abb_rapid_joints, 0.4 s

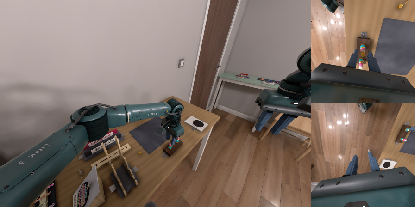R joints 90 79 -62 115 -77 115 -116, 350 -373 300, 1 0 -100, 42 91 1, 31. L joints 86 -7 -97 61 -91 82 -169, 485 -97 91, 0 0 -100, 84 55 0, 28. Torso joints 440. Base. Camera 119 -4 541, 86 -3 -52, -4 -100 0
T_ROB_R: MoveAbsJ [90.3,78.5,-61.9,115.0,-77.1,115.1,-115.7], vmax, fine, tool0;
T_ROB_R: g_MoveTo 31.3;
T_ROB_L: MoveAbsJ [85.5,-7.1,-96.6,60.5,-91.1,82.4,-169.0], vmax, fine, tool0;
T_ROB_L: g_MoveTo 28.2;
Set_torso [439.9];
Set_base [0.0,0.0,0.0];

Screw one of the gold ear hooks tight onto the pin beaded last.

T_ROB_R: g_MoveTo 31.8;
T_ROB_L: MoveAbsJ [85.5,-7.2,-96.5,60.5,-91.2,82.6,-142.4], vmax, fine, tool0;
